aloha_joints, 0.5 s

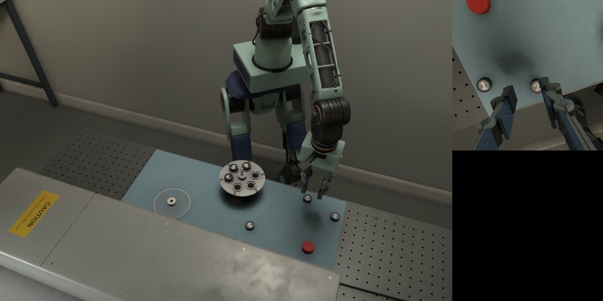R joints 13 38 6 90 -5 52 38, 571 -87 89, 0 -1 -100, -68 -73 0, 35. Torso joints 383. Camera 1124 -484 941, -66 18 -73, 29 96 -2
[0.236, 0.672, 0.113, 1.562, -0.095, 0.909, 0.663, 0.25, 0.383]

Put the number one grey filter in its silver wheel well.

[0.156, 0.856, 0.159, 1.355, -0.145, 0.930, 0.690, 0.25, 0.383]
